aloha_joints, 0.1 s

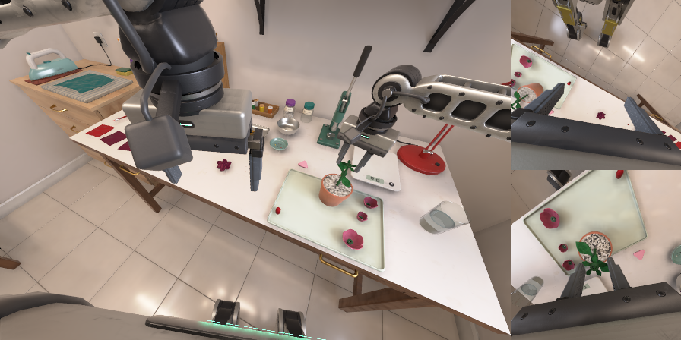R joints 88 45 -92 95 -91 88 -96, 473 -211 961, 0 0 -100, 56 83 0, 40. L joints 109 34 -78 130 -63 97 -81, 265 89 1111, 0 0 -100, 0 100 0, 110. Torso joints 435. Base. Camera 117 9 1306, 65 8 -75, 12 -99 0
[1.904, 0.596, -1.359, 2.267, -1.101, 1.687, -1.413, 1.00, 1.544, 0.788, -1.598, 1.663, -1.591, 1.527, -1.675, 0.36, 0.435, 0.000, 0.000, 0.000]

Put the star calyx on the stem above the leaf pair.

[1.903, 0.596, -1.359, 2.267, -1.101, 1.687, -1.413, 1.00, 1.514, 0.786, -1.609, 1.659, -1.615, 1.497, -1.675, 0.34, 0.435, 0.000, 0.000, 0.000]
